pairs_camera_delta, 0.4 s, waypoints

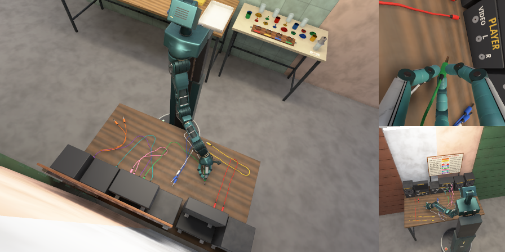R 105 345 1343, -6 98 19, -81 6 -58, 10, tips 0 -12 152, 14 8 152, -11 6 152. Base. Camera 1374, 11 -47 -88

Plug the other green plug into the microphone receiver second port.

position x=+1 y=-4 z=-8 grip=-10 thumb thumb_x=+0 thumb_y=+4 thumb_z=-2 index index_x=-7 index_y=-4 index_z=-3 middle middle_x=+6 middle_y=-4 middle_z=-3 | base forward=+0 left=+0 turn_left=+0.0
